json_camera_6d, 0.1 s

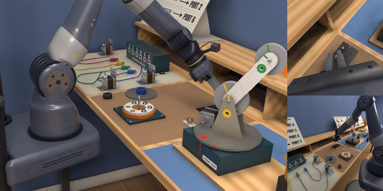R 255 -14 1357, 63 76 18, -17 37 -91, 14. Camera 573, 3 -93 -38
{"arm": {"position": [0.255, -0.014, 1.357], "rotation": [0.758, -0.543, -0.361, -0.174, 0.365, -0.914], "gripper": 0.014}}

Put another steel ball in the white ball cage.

{"arm": {"position": [0.211, -0.039, 1.345], "rotation": [0.776, -0.533, -0.336, -0.149, 0.362, -0.920], "gripper": 0.008}}
